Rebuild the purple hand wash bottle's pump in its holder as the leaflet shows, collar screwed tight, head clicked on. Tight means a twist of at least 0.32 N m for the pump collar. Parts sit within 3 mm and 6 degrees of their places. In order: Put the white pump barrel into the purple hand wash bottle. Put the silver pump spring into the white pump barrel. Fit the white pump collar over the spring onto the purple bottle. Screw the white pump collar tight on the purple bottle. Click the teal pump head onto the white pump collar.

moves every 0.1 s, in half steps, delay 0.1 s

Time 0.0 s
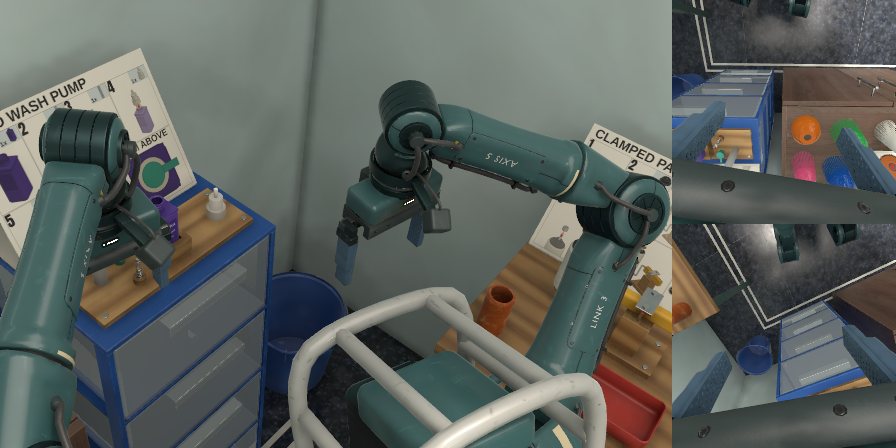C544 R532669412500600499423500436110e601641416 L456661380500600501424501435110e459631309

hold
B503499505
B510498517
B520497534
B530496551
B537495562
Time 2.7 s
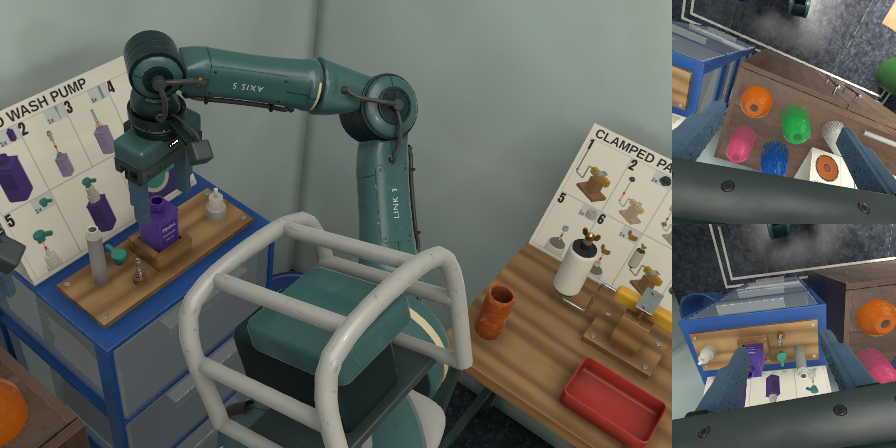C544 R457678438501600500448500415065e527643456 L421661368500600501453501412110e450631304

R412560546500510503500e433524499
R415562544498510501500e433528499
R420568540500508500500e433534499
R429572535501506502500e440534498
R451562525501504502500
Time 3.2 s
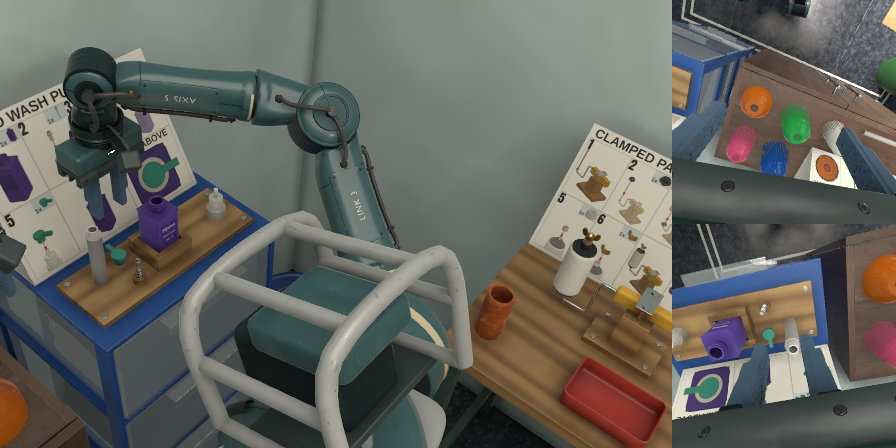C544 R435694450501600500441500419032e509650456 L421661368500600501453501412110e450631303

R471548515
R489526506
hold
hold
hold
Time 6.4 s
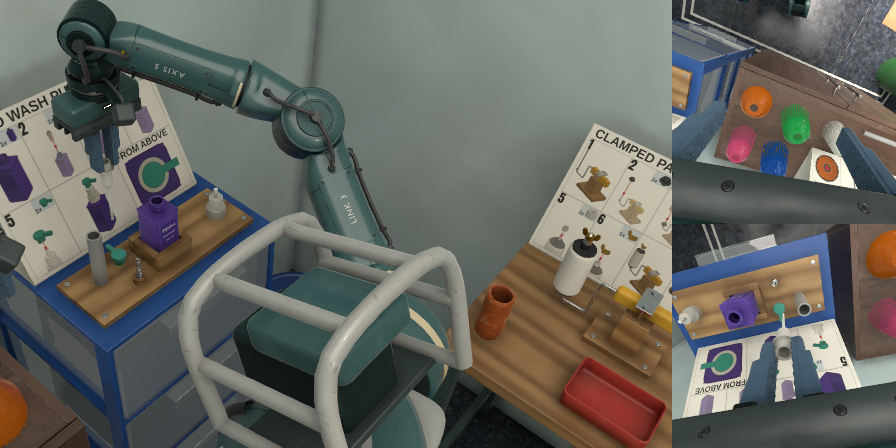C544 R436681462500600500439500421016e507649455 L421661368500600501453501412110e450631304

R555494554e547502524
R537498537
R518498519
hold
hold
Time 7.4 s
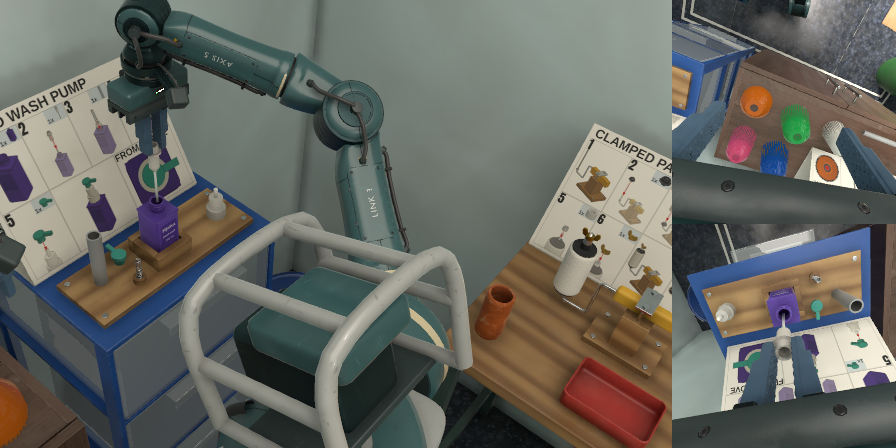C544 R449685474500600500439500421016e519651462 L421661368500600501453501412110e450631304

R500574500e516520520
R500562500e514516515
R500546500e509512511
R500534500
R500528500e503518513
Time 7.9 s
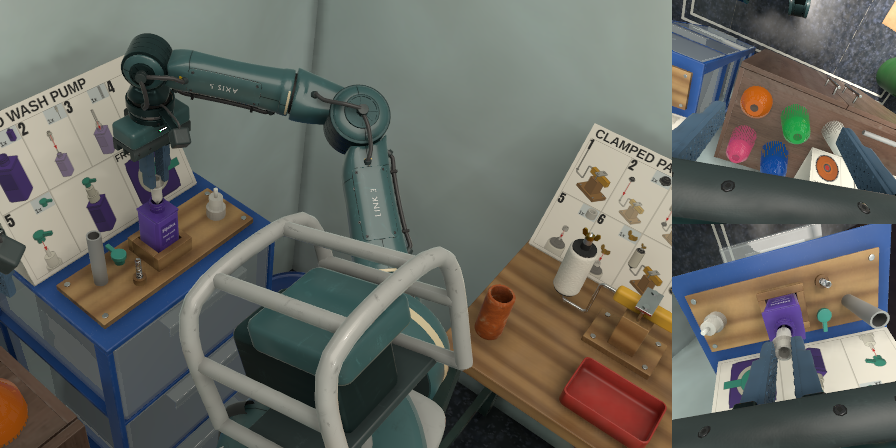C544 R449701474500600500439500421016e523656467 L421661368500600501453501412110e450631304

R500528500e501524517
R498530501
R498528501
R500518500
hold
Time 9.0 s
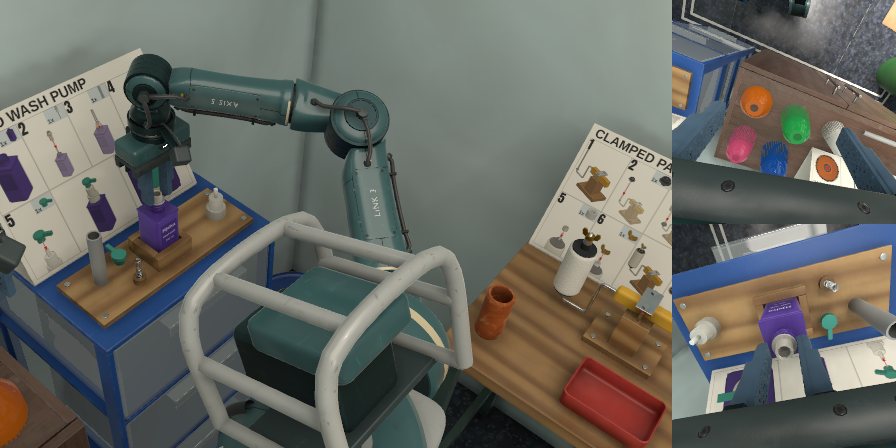C544 R449708474500600500439500421027e524660470 L421661368500600501453501412110e450631304

R499484498
R498472494500502500500
R494474477500506500500
R490490457500512500497
R483518440500518500500
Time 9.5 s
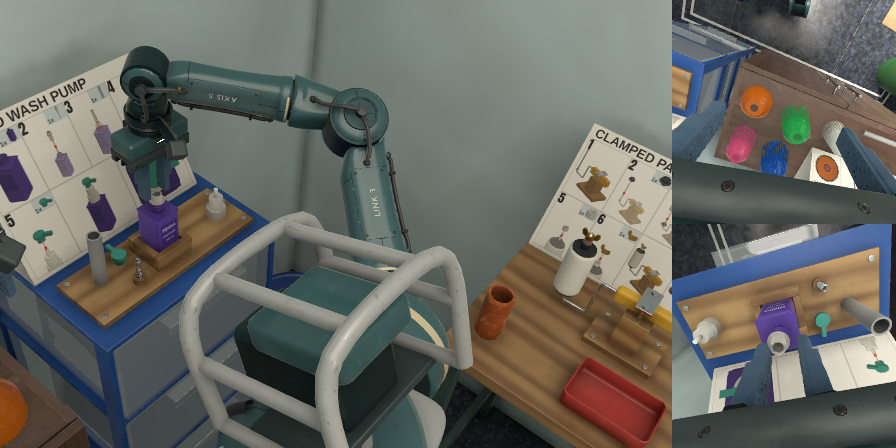C544 R448704471500600500437500422027e523659469 L421661368500600501453501412110e450631304

R480544432500524500500
R483564437498526501500e483500495
R487570451498524501500e485502497
R493558472500516500500
R496542488500510500500
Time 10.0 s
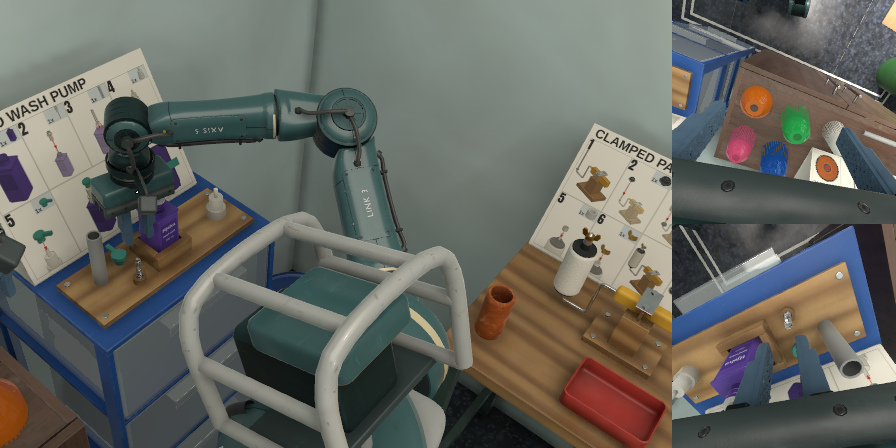C544 R444717456500600500423500437024e519658467 L421661368500600501453501412110e450631304

R498522497
hold
R500500500
hold
R500502500
R500514497
R501528494e497518510
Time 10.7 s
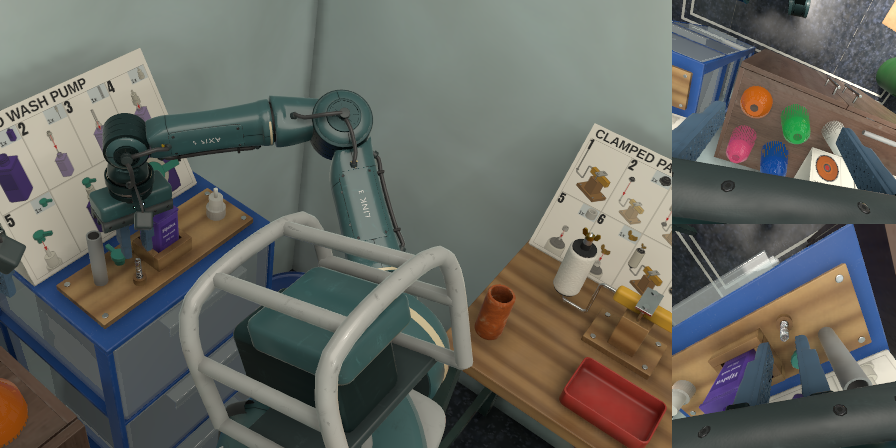C544 R444721456500600500421500439024e518659468 L421661368500600501453501412110e450631304

R502534496e497528515
R502532499
R502518499
hold
hold
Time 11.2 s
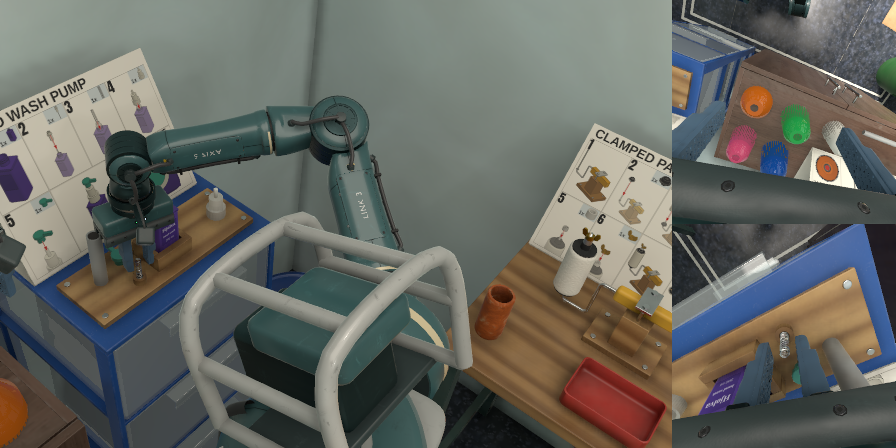C544 R444728455500600500421500439024e517664470 L421661368500600501453501412110e450631304

R498500501500500500484
hold
hold
hold
hold
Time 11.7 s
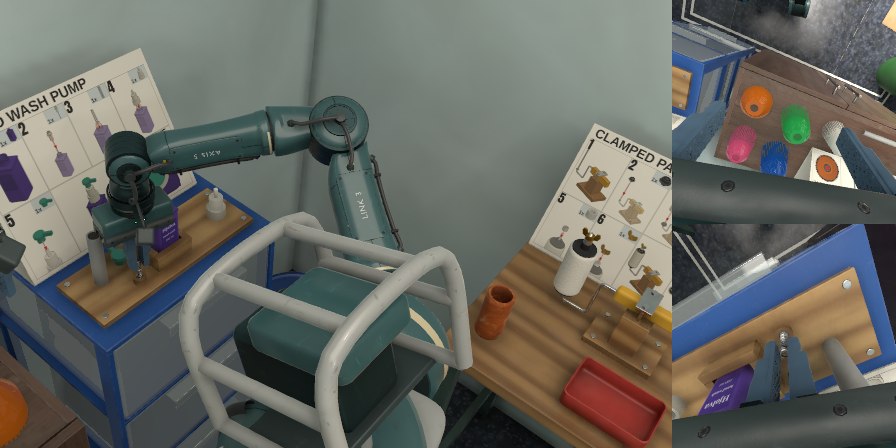C544 R444728455500600500421500439009e517664470 L421661368500600501453501412110e450631304

hold
R500476500
R501450502
R505420509
R508404519
R510396535e515470486
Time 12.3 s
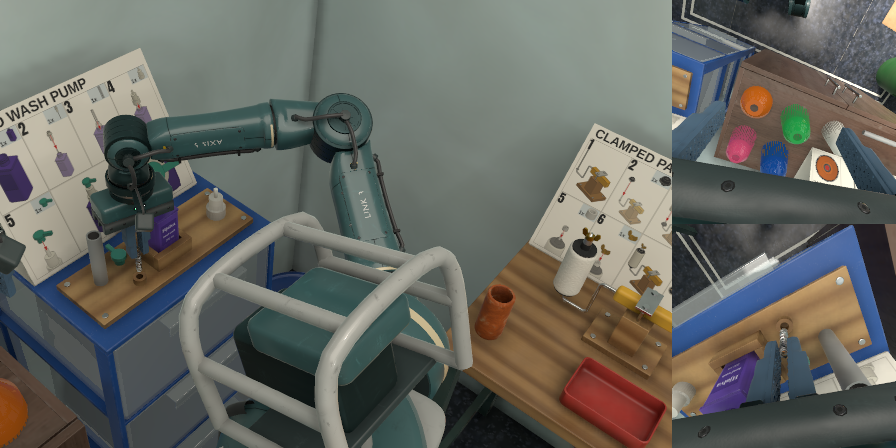C544 R444719456500600500421500439009e518661469 L421661368500600501453501412110e450631304

R513402549e512474486
R517410563e510482490
R517426568e506490495
R514456557e504496499
R509484541e504500502
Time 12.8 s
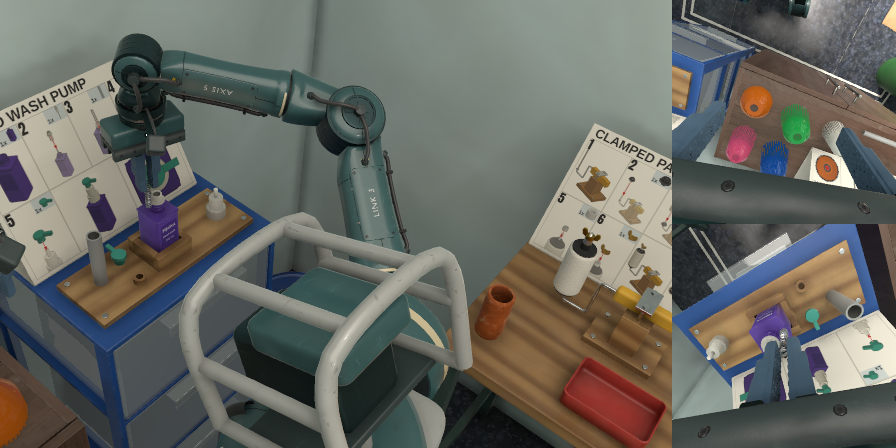C544 R448695469500600500421500439009e521656467 L421661368500600501453501412110e450631304

R504500522
hold
hold
hold
R500510497
R500520497
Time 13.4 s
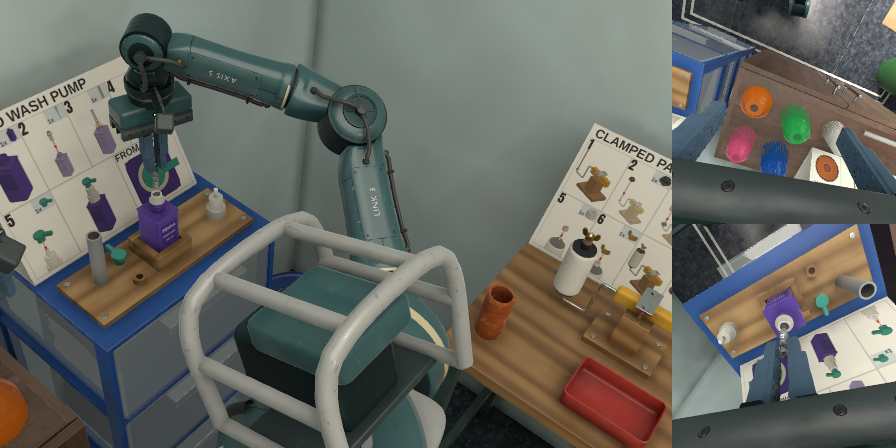C544 R449693474500600500421500439009e521656467 L421661368500600501453501412110e450631303

R502526499
R500528500
R500532500
R500538500
R498538501
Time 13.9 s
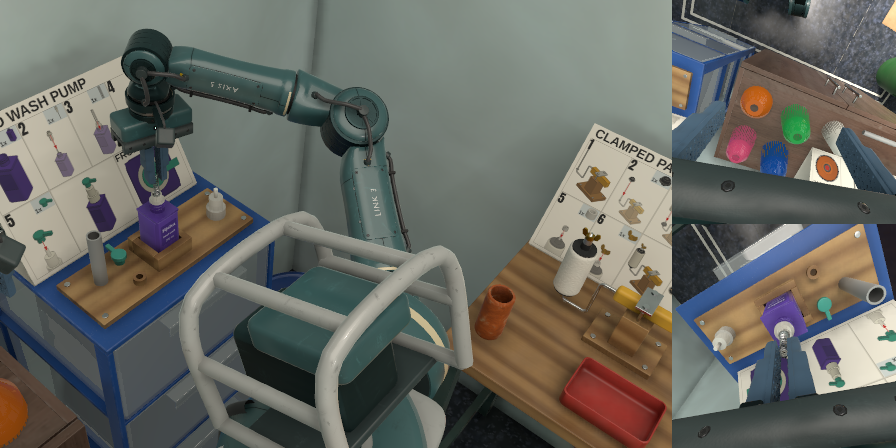C544 R449699474500600500421500439009e523658469 L421661368500600501453501412110e450631303

R498534501
R500520500
hold
hold
hold
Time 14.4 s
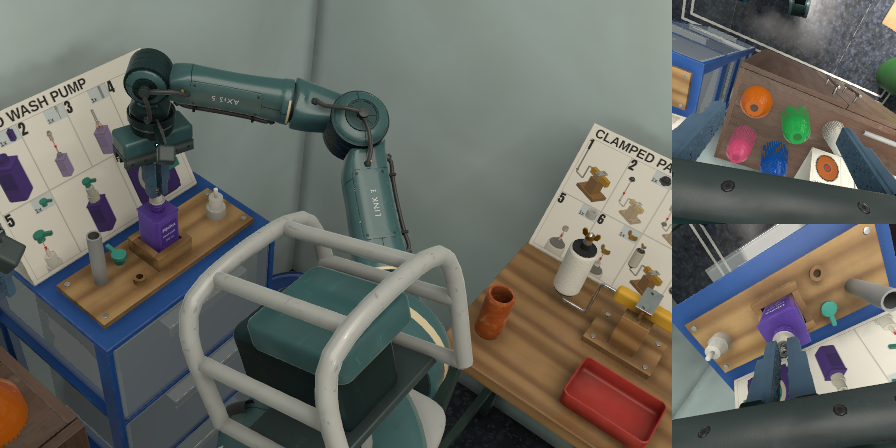C544 R449706474500600500421500439009e523661471 L421661368500600501453501412110e450631303

R500500500500500500511
hold
hold
hold
R500498500
R501486502
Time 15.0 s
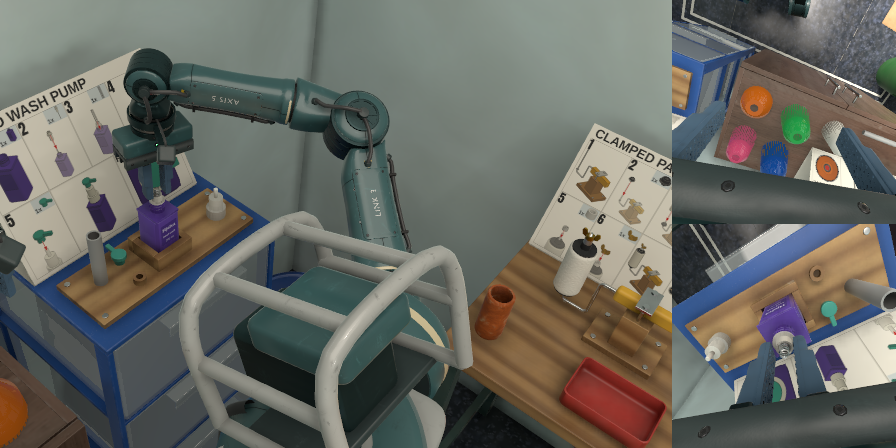C544 R449706474500600500421500439020e524661471 L421661368500600501453501412110e450631303

R504476505500500500505
R515480519
R528494536500500500512e525502506
R544510557e541512514
R555522566500500500510e549522520
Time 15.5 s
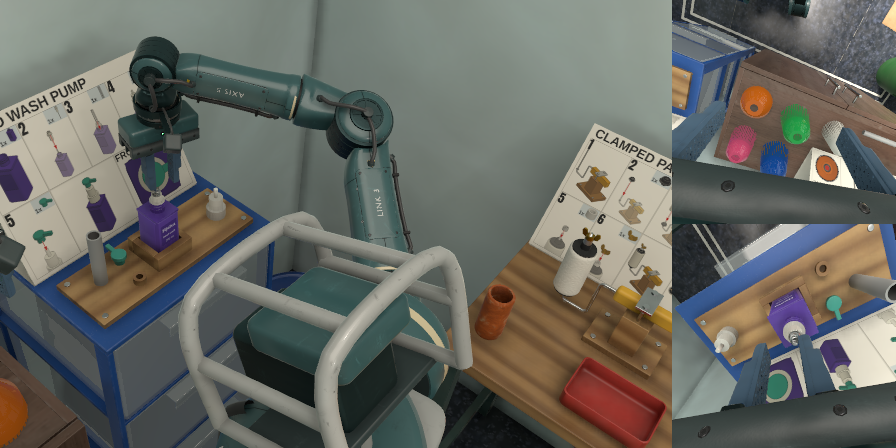C544 R452703478500600500421500439033e526661471 L421661368500600501453501412110e450631303

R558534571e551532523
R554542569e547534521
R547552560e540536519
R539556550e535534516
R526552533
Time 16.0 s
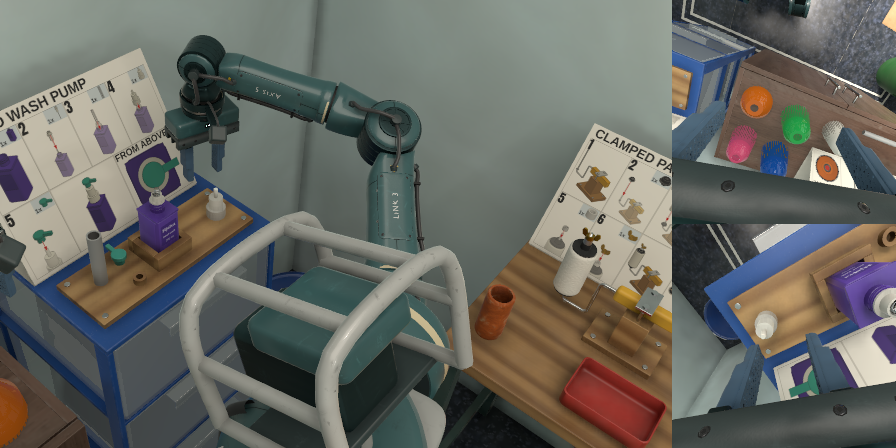C544 R466712494500600500421500439043e538668476 L421661368500600501453501412110e450631304

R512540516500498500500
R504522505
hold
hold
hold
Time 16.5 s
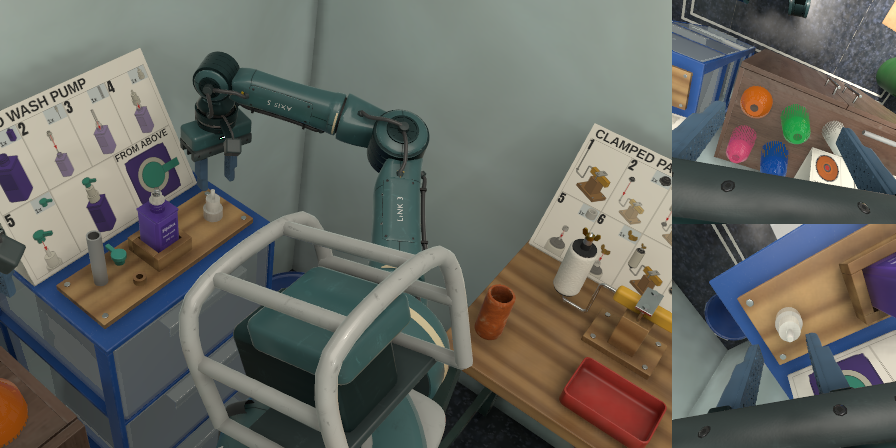C544 R470720499500600500422500438043e541673478 L421661368500600501453501412110e450631303

hold
R492498493500518500500
R483500485500538500500
R477500477500560500500
R476500476498576501500
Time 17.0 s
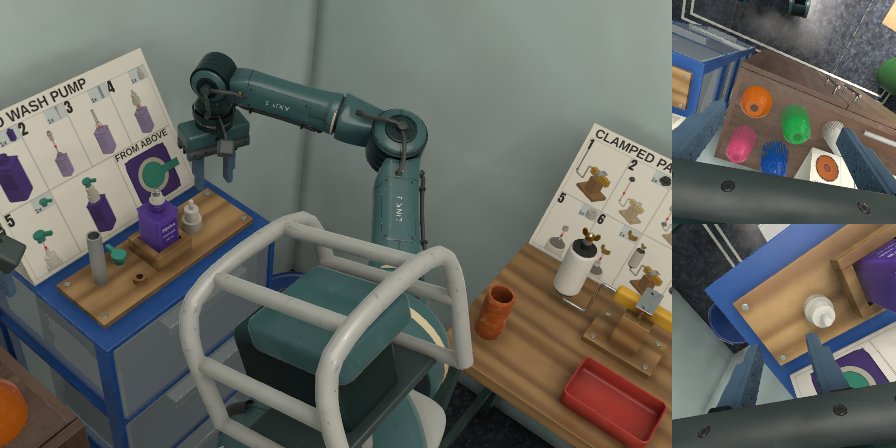C544 R468720498500600500414500449043e540672478 L421661368500600501453501412110e450631304

R476502476498586501500e484500500
R476504476498590501500e483504501
R479508476497590500500e483498498
R480510478498592501500
R486520485500588500500
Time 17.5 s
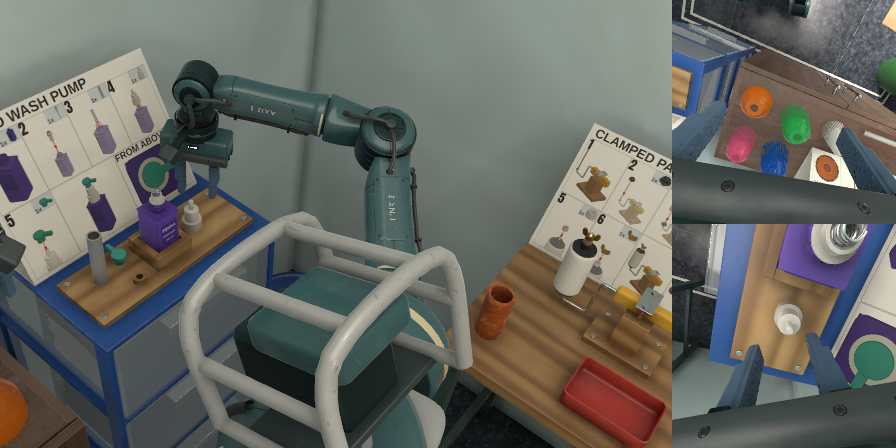C544 R462721491500600500402500520043e536671478 L421661368500600501453501412110e450631304

R493530495500584500500e495516507
R498538501497568500500
R501538502498550501500
R500536500500528500500
R500532500500510500475
